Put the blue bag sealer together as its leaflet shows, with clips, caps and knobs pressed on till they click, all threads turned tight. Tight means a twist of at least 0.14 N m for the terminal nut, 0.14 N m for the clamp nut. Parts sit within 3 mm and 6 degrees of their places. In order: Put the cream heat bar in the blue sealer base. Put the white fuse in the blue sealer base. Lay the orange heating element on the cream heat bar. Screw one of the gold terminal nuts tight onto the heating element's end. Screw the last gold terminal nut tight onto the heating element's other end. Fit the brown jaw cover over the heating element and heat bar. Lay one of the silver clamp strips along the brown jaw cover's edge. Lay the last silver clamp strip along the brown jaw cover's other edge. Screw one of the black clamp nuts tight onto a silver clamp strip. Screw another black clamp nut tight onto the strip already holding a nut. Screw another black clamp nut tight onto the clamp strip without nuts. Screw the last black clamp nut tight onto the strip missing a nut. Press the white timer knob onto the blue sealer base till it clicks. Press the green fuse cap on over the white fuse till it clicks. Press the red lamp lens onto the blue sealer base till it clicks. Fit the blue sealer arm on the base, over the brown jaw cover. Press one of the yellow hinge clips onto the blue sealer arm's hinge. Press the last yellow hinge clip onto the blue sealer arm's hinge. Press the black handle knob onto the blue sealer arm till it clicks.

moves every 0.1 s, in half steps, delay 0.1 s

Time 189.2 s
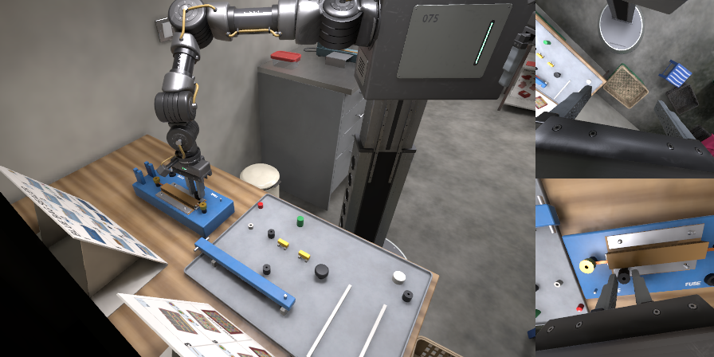C540 R440659422500600500408500540026e448547466 L633565397500600500600500495110e695481387

R500500500500370500500
R502500499500370500500
R501500497498370501500
R502500499500376500500
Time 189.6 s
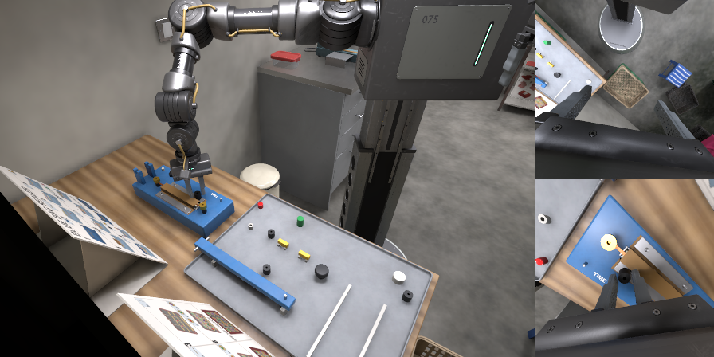C540 R440659422500600500409500458026e448547466 L633565397500600500600500495110e695481388

R501500502500416500500
R500500500500460500500
hold
hold
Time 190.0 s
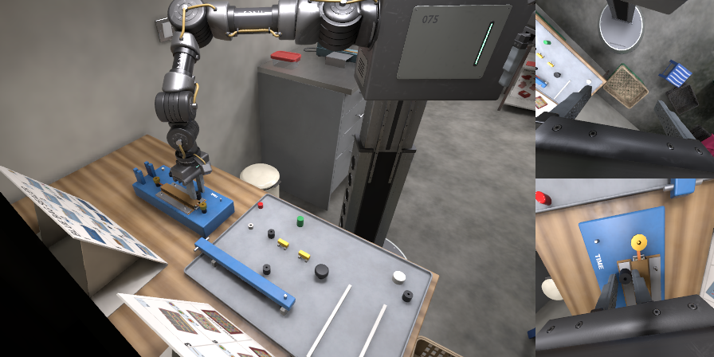C540 R440659422500600500448500415026e448547466 L633565397500600500600500495110e695481388

hold
R500498500500502500474
hold
hold
R501500502
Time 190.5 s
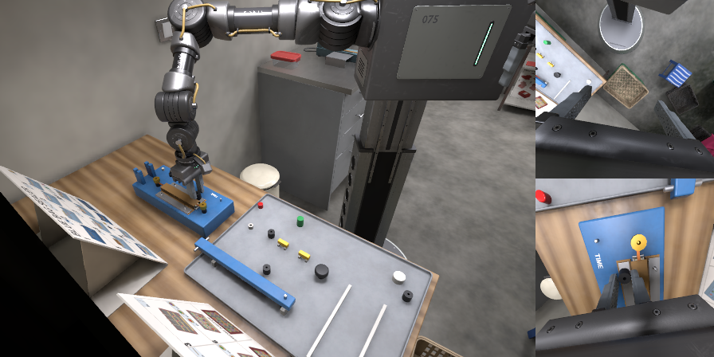C540 R440659422500600500448500415019e448547466 L633565397500600500600500495110e695481388

hold
hold
R501500502500524500500
R501500502500568500500
R501500502500608500500
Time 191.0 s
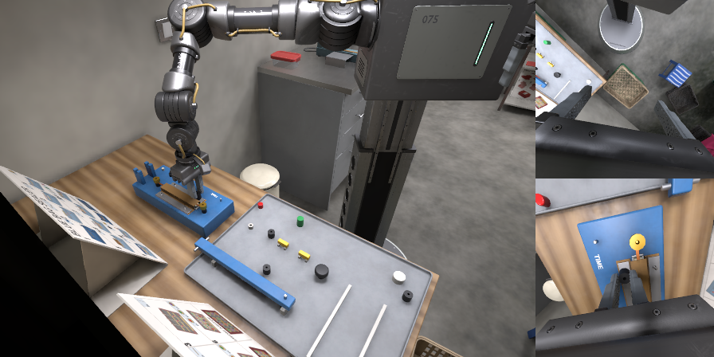C540 R440659422500600500440500420019e448547466 L633565397500600500600500495110e695481388

R501500502500626500500
R500500500500630500500
R500500500500630500500
R501500502500630500500
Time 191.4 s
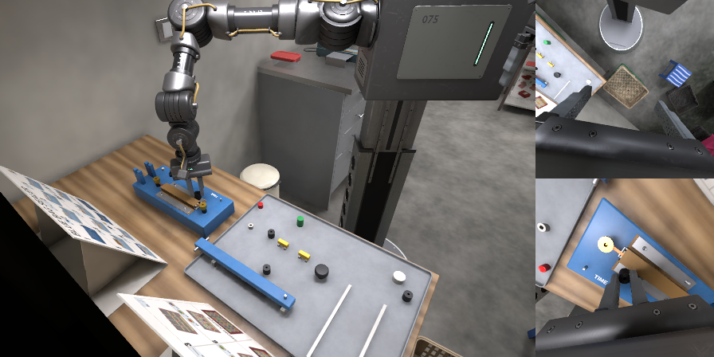C540 R440659422500600500401500487019e448546466 L633565397500600500600500495110e695481388

R501500502500628500500
R501500502499628498500e500504504
R499500503499630498500
R499500503499630498500
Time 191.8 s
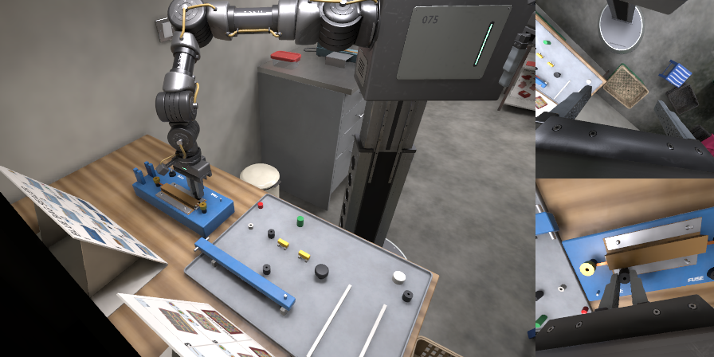C540 R440659422500600500423500564019e448547466 L633565396500600500600500495110e695481388

R499500503499630498500
R499500503500630500500
R499500503500630500500
R499500503500630500500
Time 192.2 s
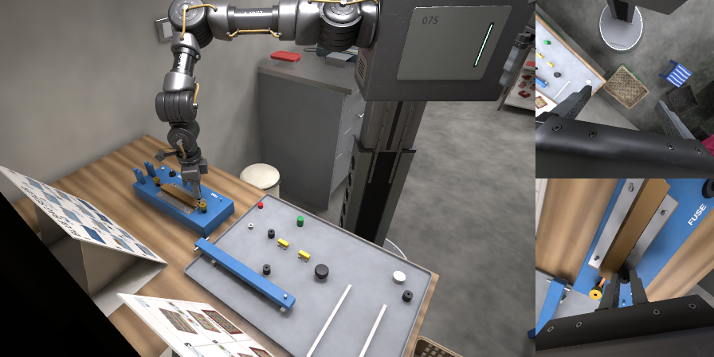C540 R440659422500600500497500600019e448547466 L633565397500600500600500495110e695481388

R501500502499628498500e500506504 Le500498500
R501500502499630498500
R501500502499630498500
R502500504502604499500
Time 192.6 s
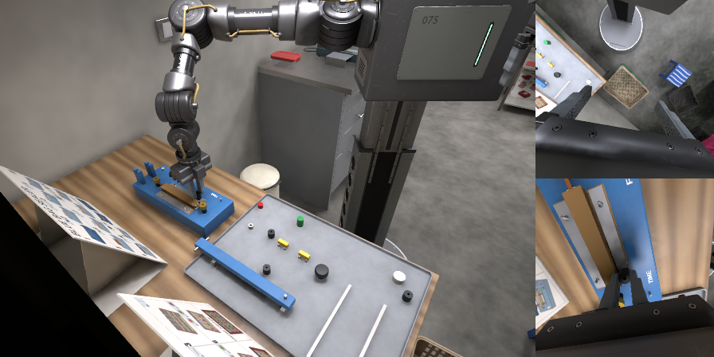C540 R440659421500600500572501570019e448548467 L633565397500600500600500495110e695481388

R502500504502562499500
hold
hold
hold
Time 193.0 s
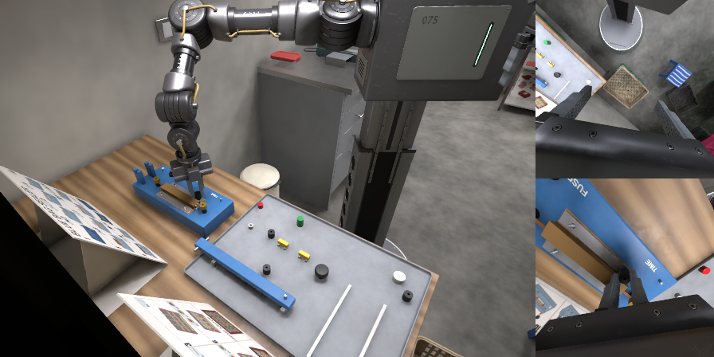C540 R440659421499600500592501538019e448548467 L632565396500600500600500495110e695481388

R502500504499528498500
R502500504499554498500
R502500504501574497500
R502500504502572499500
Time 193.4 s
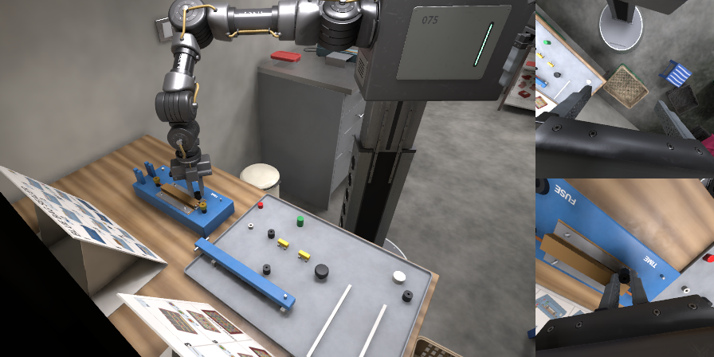C540 R440659421500600499598501518019e448548467 L633565397500600500600500495110e695481388

R502500504502552499500
hold
hold
hold
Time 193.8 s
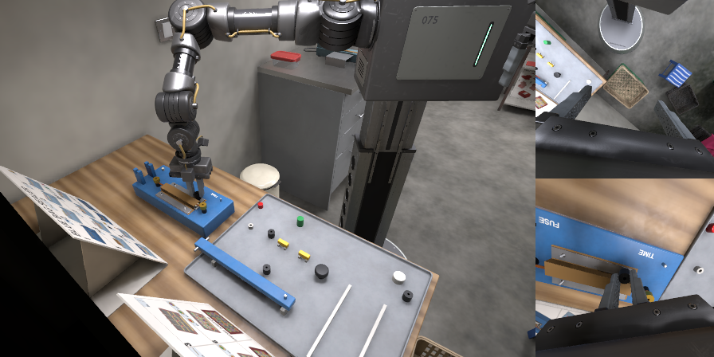C540 R440659421500600500600500490019e448548467 L632565397500600500600500495110e695481388

R501498502500500500500
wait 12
R501498502500500500511
hold
hold
hold
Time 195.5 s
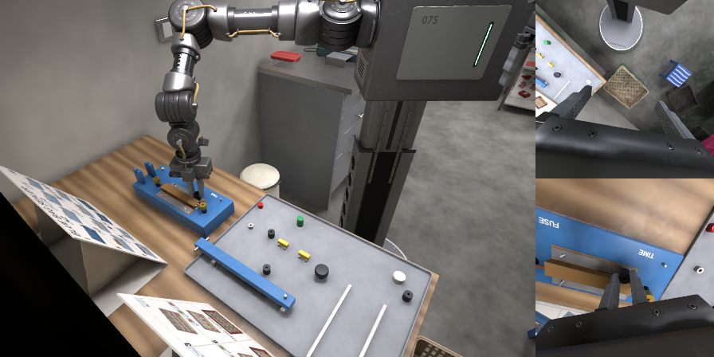C540 R440659422500600500600500490024e448548467 L632565397500600500600500495110e695481388

R501500497
hold
hold
R500500500
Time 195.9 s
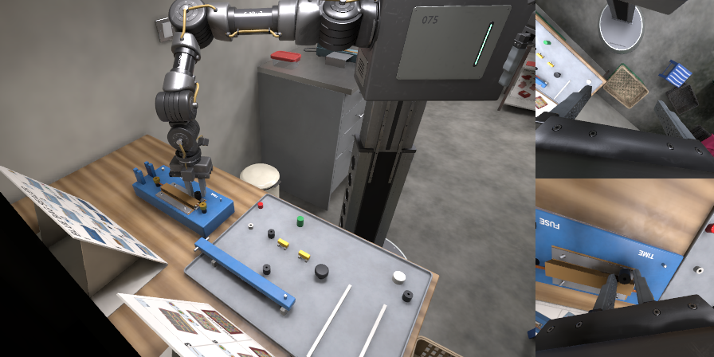C540 R440659422500600500600500490030e448548467 L633565397500600500600500495110e695481388

hold
R501498502
R501490502
R504480500500500500505
R523472488500492500500
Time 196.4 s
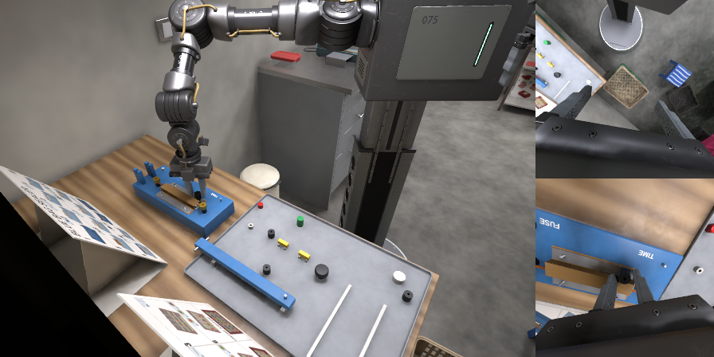C540 R440659422500600500600500490030e448547467 L633565397500600500600500495110e695481388

R552472474502480499500
R584480453502466499500
R610488438500456500500
R626496430500450500500
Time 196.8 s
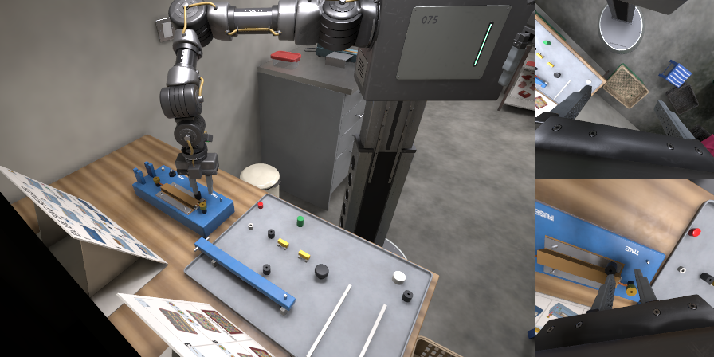C540 R448654418500600500600500501035e448547466 L632565397500600500600500495110e695481388

R629498428500448500500
R629502428502448499500
R629504428500448500500
R629506428500448500500e523542374
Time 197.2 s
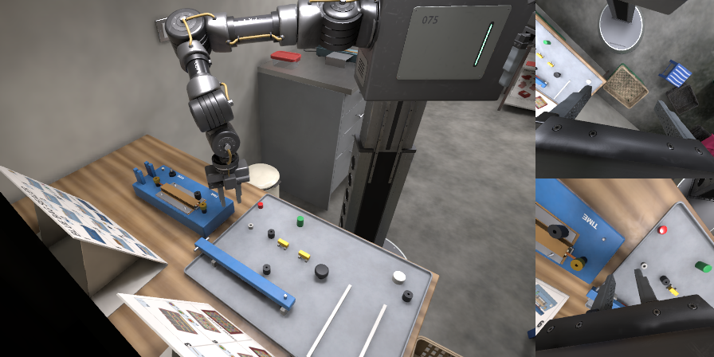C540 R471653404500600500594500533035e448553451 L633565397500600500600500495110e695481388

R628506429500448500500e532538369
R628506429500448500500e545536363
R628508430502450499500e559536360
R630510430500450500500e573524356
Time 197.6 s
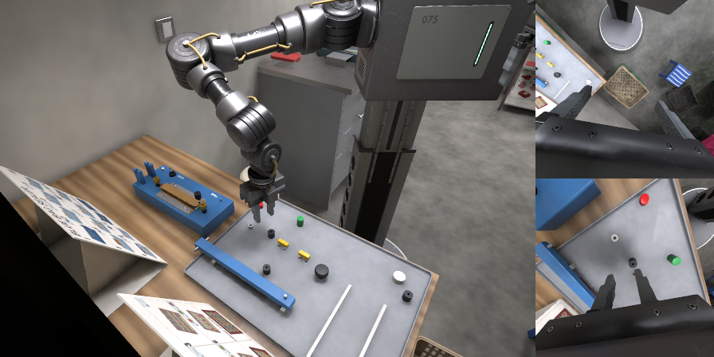C540 R495655391500600500578501563035e453561427 L632565397500600500600500495110e695481388

R629510428500448500500e586512356
R628512429500448500500e596500362
R626512430500450500500e605504375
R628514429500448500500e611508388
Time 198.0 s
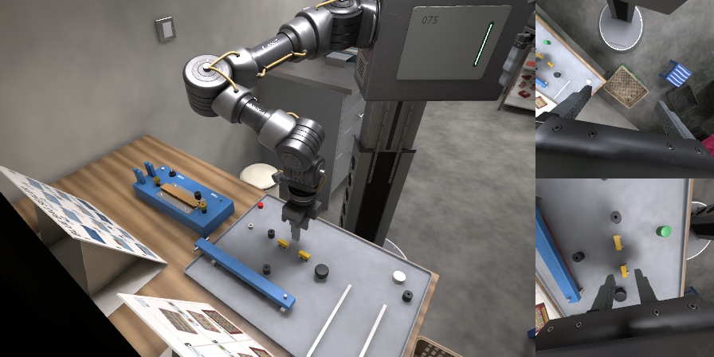C540 R519657377500600500553500585035e468564400 L632565397500600500600500495110e695481388

R627514431500448500500e617516403
R628514429500448500500e619512413
R627516431500450500500
R628518429499450498500
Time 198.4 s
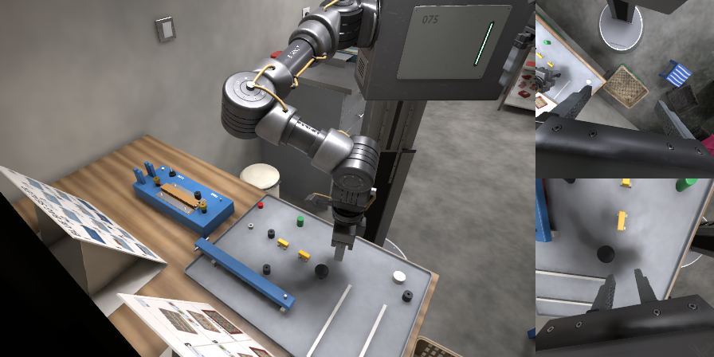C540 R543660364500600500522500598035e490566380 L633565397500600500600500495110e695481388

R626518430497450499500
R620522432497452499500
R611526439498456501500
R584528453500466500500
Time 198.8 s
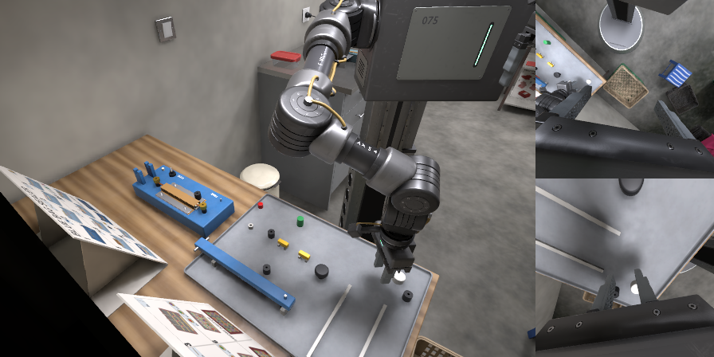C540 R566663350500600500490500599035e514569369 L633565397500600500600500495110e695481388

R560528467500474500500
R529520483
hold
R501500497497500499500
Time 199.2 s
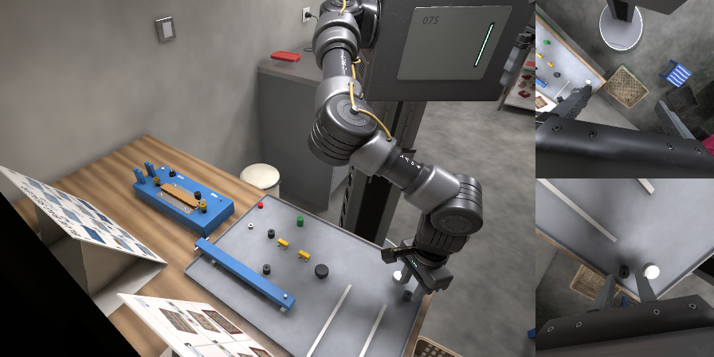C540 R579668344500600501472499596035e530572366 L633565397500600500600500495110e695481388

hold
hold
R500506500
R500514500
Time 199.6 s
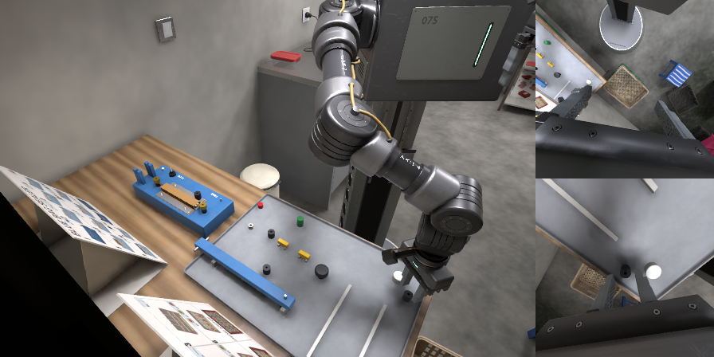C540 R579668343500600500472500596035e530572366 L632565397500600500600500495110e695481388

R498526501e510512502
R500530500e513514503
R498524501e510512502
R501512502
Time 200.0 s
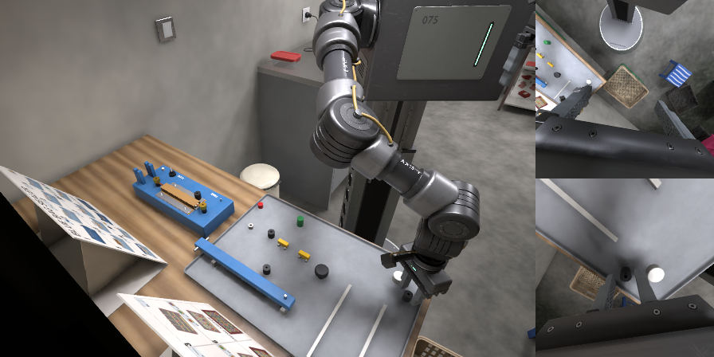C540 R579672343500600500472500596035e532573367 L633565397500600500600500495110e695481388

hold
R500500500500500500466
hold
hold
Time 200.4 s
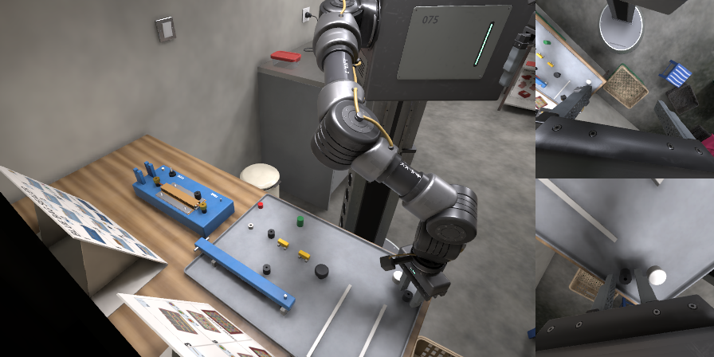C540 R579674343500600500472500596035e532574367 L633565397500600500600500495110e695481388

hold
hold
hold
R500486500
R500474500
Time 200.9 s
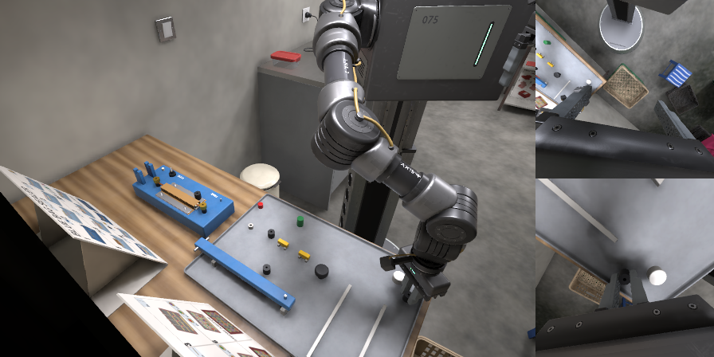C540 R579674343500600500471500596019e532574367 L633565397500600500600500495110e695481388

R500466500
R499470503
R500478500
R500490500
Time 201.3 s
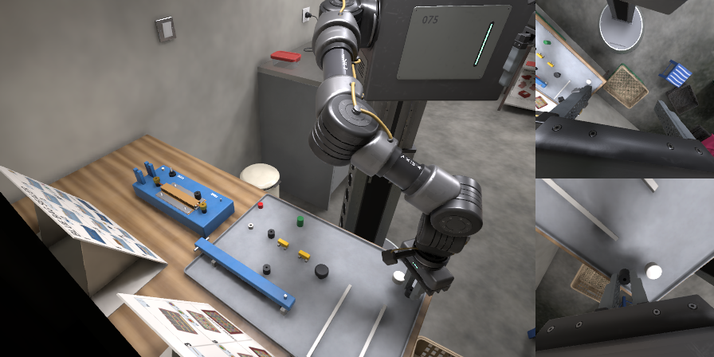C540 R579668343500600500472500596019e531571366 L633565397500600500600500495110e695481388

hold
hold
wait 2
B500500495
B500500482
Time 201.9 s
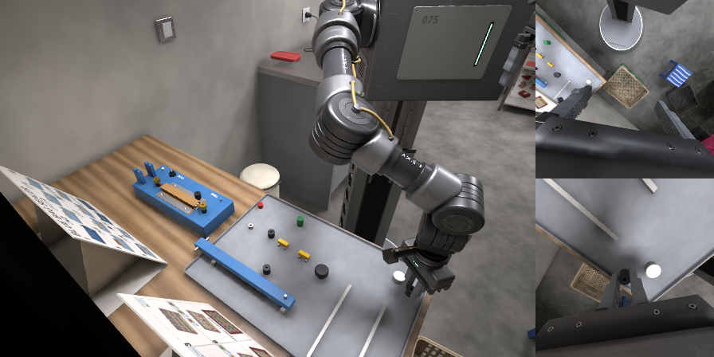C540 R579667343500600500472500596019e530571366 L633565397500600500600500495110e695481388

R498500501 B500500463
R494500501 L496500500 B500500446
B500500438
B500500438
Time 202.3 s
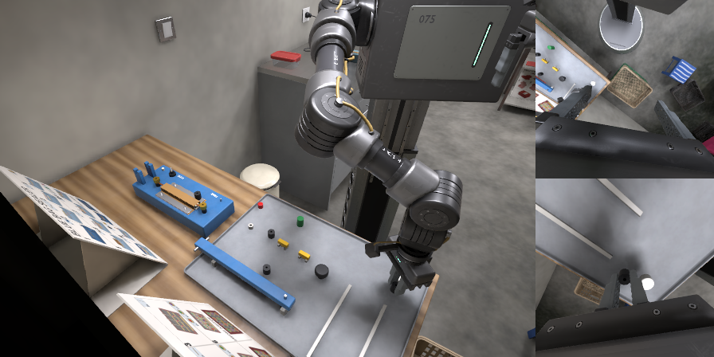C540 R568667346499600500480500598019e521571373 L626565395500600500599500486110e687481380

B500500446
B500500461
B500500482
R506500499
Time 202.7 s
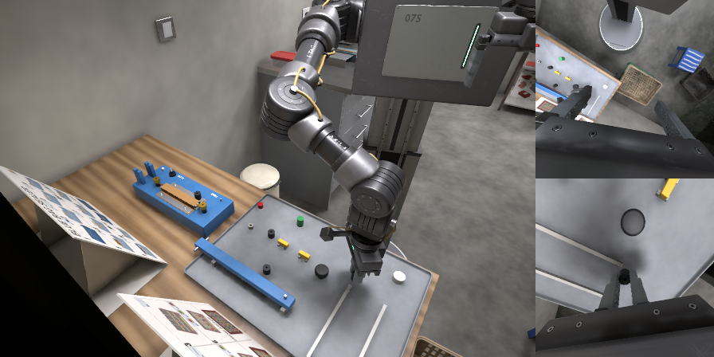C540 R548668354500600500496500600019e507571388 L613565393500600500596500471110e672481369

hold
hold
hold
hold
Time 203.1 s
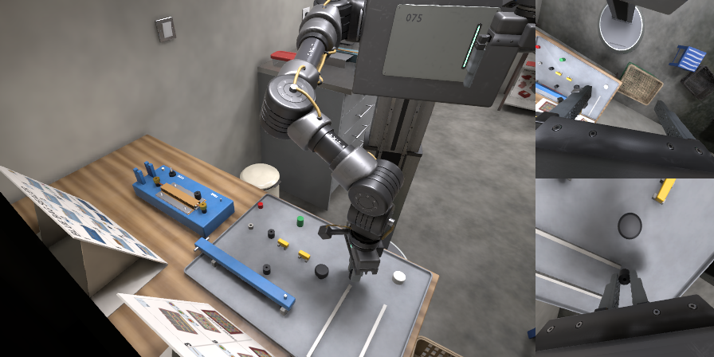C540 R548668354500600500496500600019e506571389 L613565393500600500596500471110e671481369

R485484510500492500500
R466466522500484500500
R435456540500468500500
R408458558500456500500
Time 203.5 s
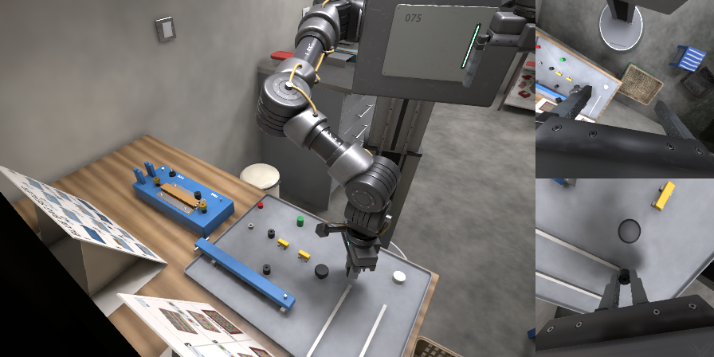C540 R546665356500600500492500600019e503569390 L613565393500600500596500471110e671481369

R389464572502446499500
R378468578502442499500
R378476578502440499500e390458580
R380478577500440500500
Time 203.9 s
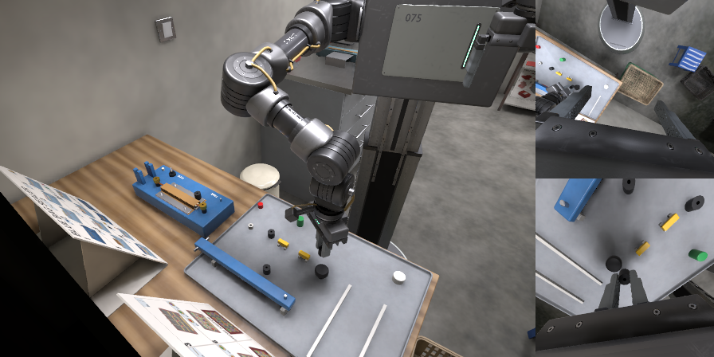C540 R527658368500600500461500592019e483561400 L613565393500600500596500471110e671481369

R381482578500440500500
R379484579500440500500
R378486578501440502500
R377488576501440502500e429474612
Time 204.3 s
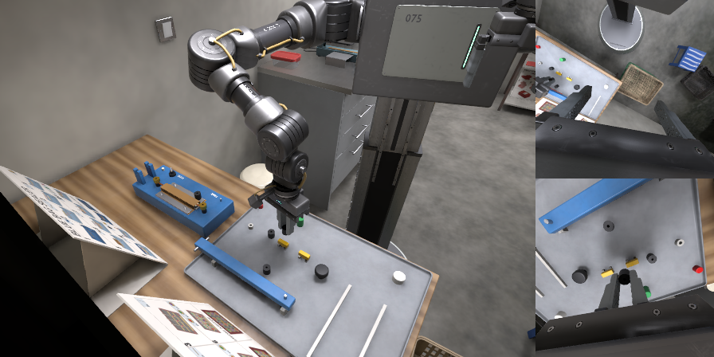C540 R504654382500600499429501570019e464555418 L613565393500600500596500471110e671481369

R375488577500438500500e439472614
R378490578500440500500
R378490578500438500500
R380492577501440502500
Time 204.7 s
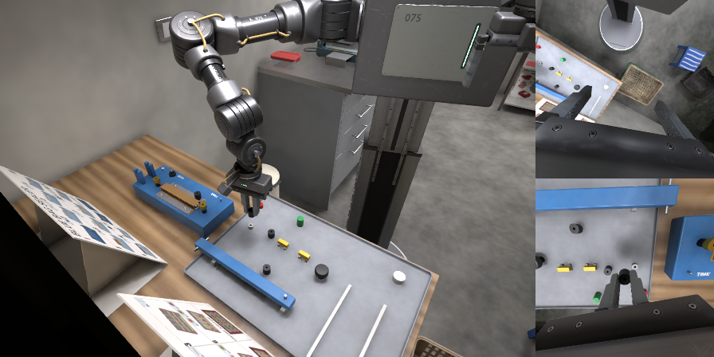C540 R481652397500600500407500538019e452550440 L613565393500600500596500471110e671481369

R378496578501440502500
R378496578500440500500
R376498578500438500500
R376498578500438500500
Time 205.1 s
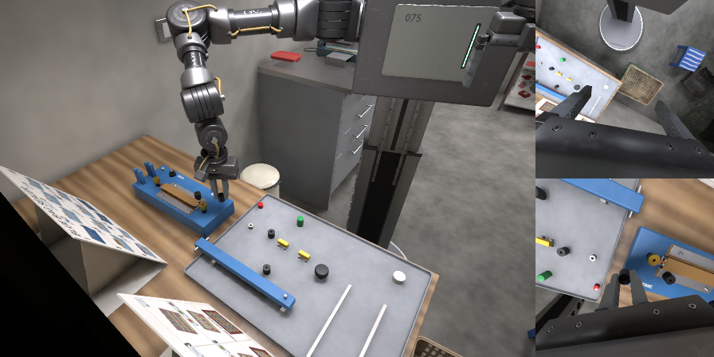C540 R458651411500600500400500500019e447549462 L613565393500600500596500471110e671481369

R376500578501438502500
R379502575499438503500
R384508572499442503500
R395512567501446502500
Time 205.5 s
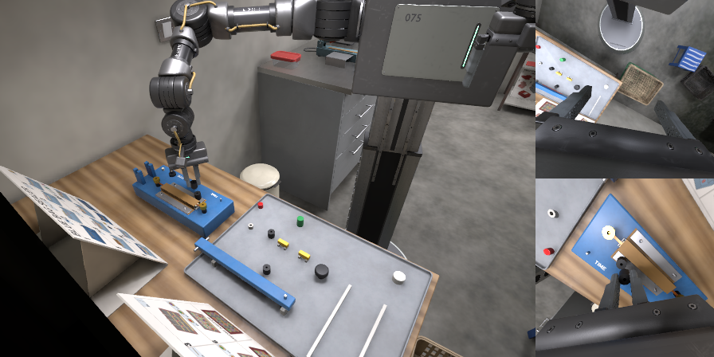C540 R435651426501600500408500461019e446549477 L613565393500600500596500471110e671481369

R417516553501458502500
R440520537501468502500
R469520518
R488518506
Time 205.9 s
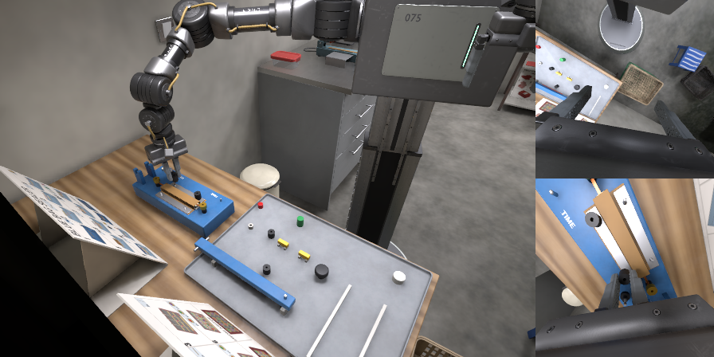C540 R419654437500600500423500437019e446551481 L613565393500600500596500471110e671481369

R500512500
R502506499500500500500
hold
hold
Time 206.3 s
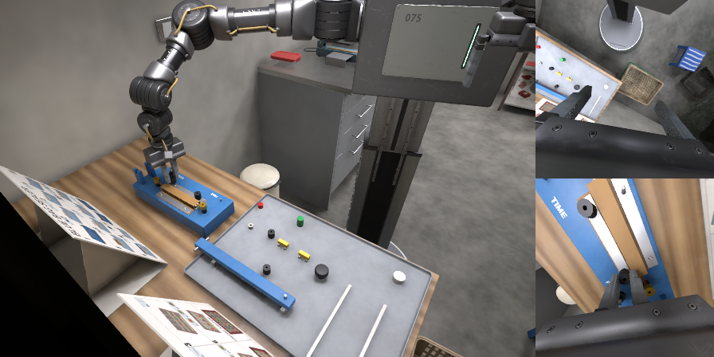C540 R417657438500600500424500435019e446551479 L613565393500600500596500471110e671481369

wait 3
R501500502
hold
R503502501
R503506501
R503508501
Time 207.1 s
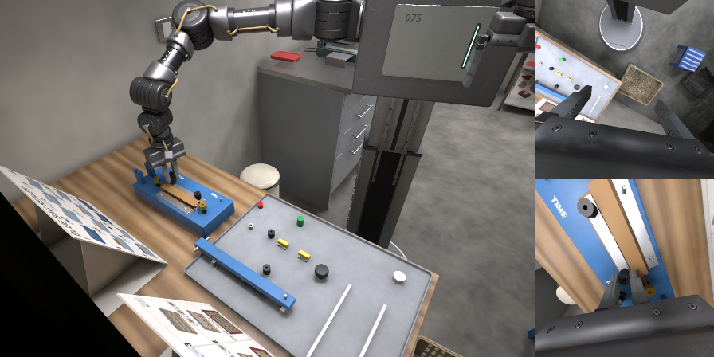C540 R417657438500600500424500435019e446552479 L613565393500600500596500471110e671481369

R500508500
R500508500
R500510500
hold
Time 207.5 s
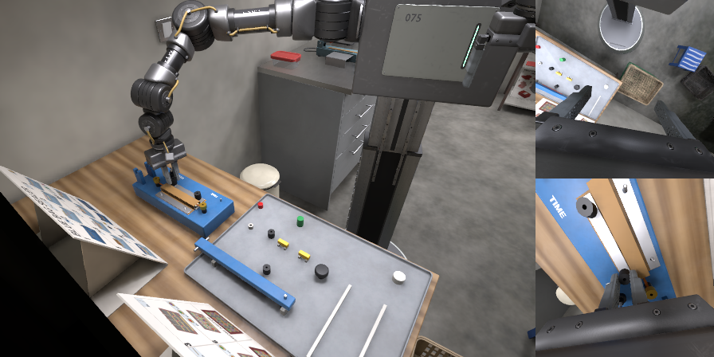C540 R418658438500600500424500434019e446552479 L613565393500600500596500471110e671481369

hold
hold
R498502501500546500500
R500502500500592500500
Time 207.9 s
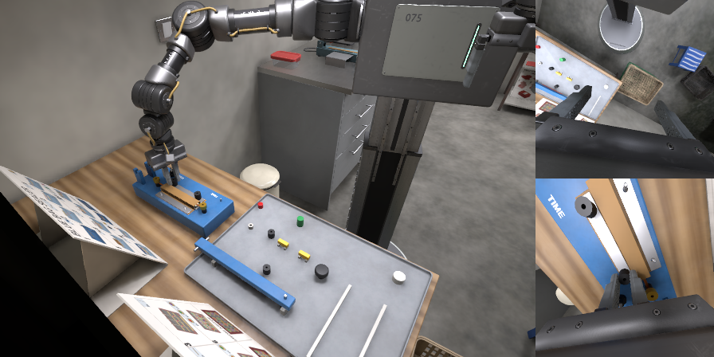C540 R418659438500600500424500434019e446552478 L613565393500600500596500471110e671481369

R498502501500626500500
R498502501500630500500
R498502501500632500500
R498502501500632500500
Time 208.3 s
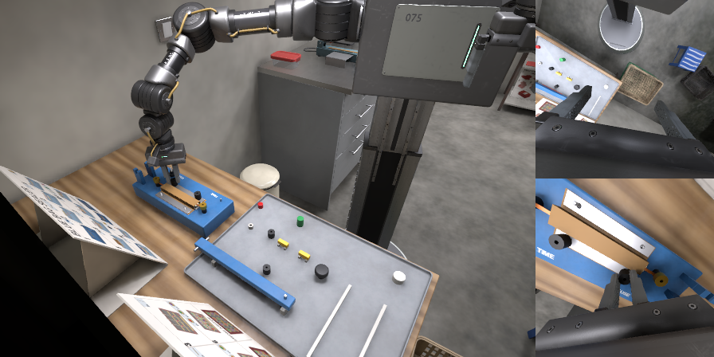C540 R418659438500600500400500495019e446553479 L613565393500600500596500471110e671481369

R498502501500630500500
R498502501500630500500
R498502501500630500500
R498502501500630500500
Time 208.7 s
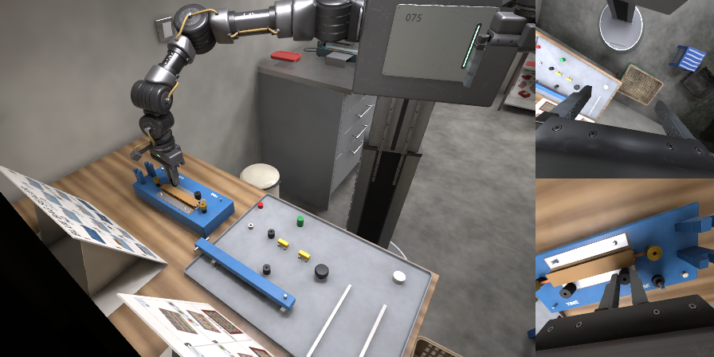C540 R418659438500600500430500571019e446555480 L613565393500600500596500471110e671481369

R498502501500632500500
R498502501500632500500
R498502501500632500500
R498502501500630500500e500500500
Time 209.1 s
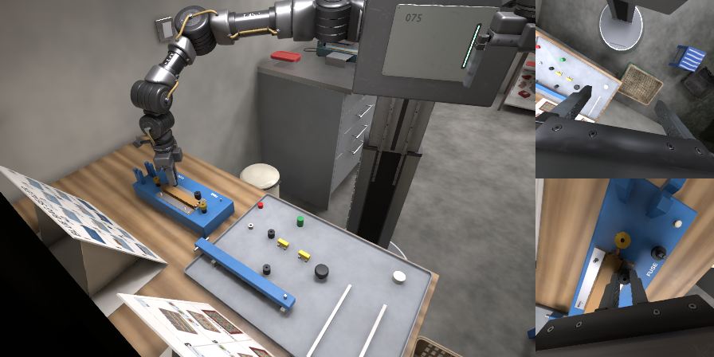C540 R418659438500600500506500600019e446556480 L613565393500600500596500471110e671481369

R498502501500630500500
R498502501500630500500
R499502503500630500500
R499502503499630498500
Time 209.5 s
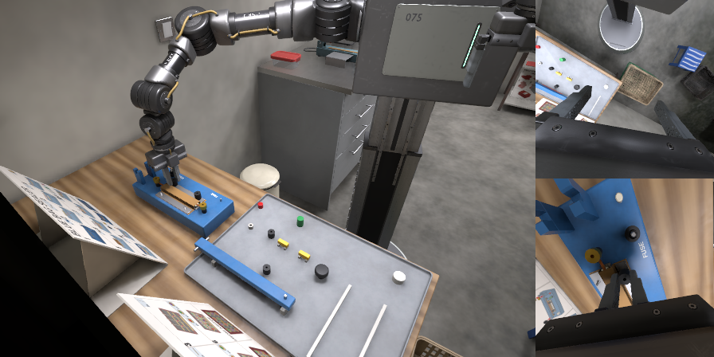C540 R418659438500600500578500562019e446556480 L613565393500600500596500471110e671481369

R499502503499630498500
R499502503499630498500
R498502501500630500500
R500502500501632497500e500500496
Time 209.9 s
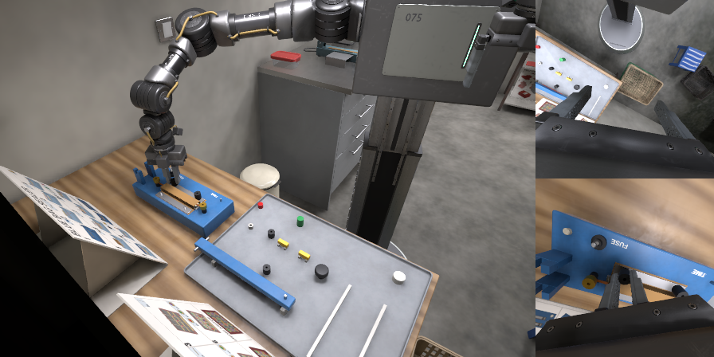C540 R418659438500600500599500484019e446557481 L613565393500600500596500471110e671481369

R500502500499632498500
R500502500499632498500
R500502500499630498500
R500502500499622498510
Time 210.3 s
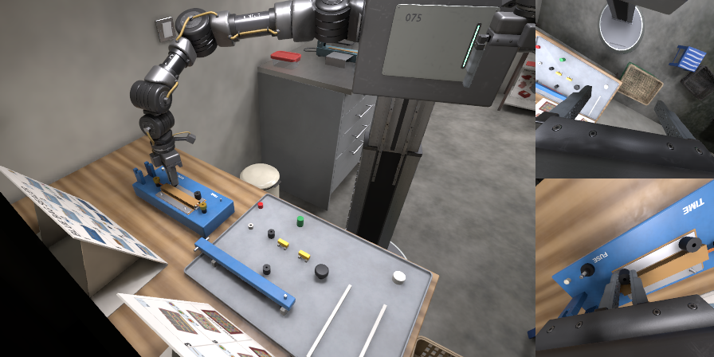C540 R418659438500600500554500416019e446557481 L613565393500600500596500471110e671481369

R500502500499582498508
R500502500500538500500
hold
R500500500500492500500
